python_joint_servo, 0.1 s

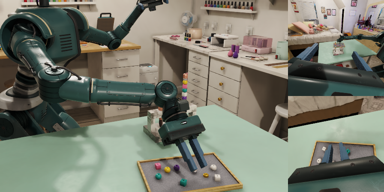R joints 65 51 -68 66 -150 69 77, 628 -537 62, 44 -58 -68, -81 -59 -1, 21. L joints 48 55 1 94 -51 82 -49, 449 288 421, 27 -96 -10, -94 -24 -22, 110. Torso joints 303. Base. Camera 569 -1219 470, -11 94 -32, 99 11 0
right.servo_j([1.126, 0.896, -1.188, 1.148, -2.621, 1.198, 1.347])
right.gripper.move(0.021)
left.servo_j([0.845, 0.963, 0.014, 1.632, -0.888, 1.438, -0.861])
left.gripper.move(0.110)
torso.move(0.303)
base.move(0.000, 0.000, 0.000)

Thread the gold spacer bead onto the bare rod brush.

right.servo_j([1.105, 0.948, -1.185, 1.215, -2.590, 1.125, 1.277])
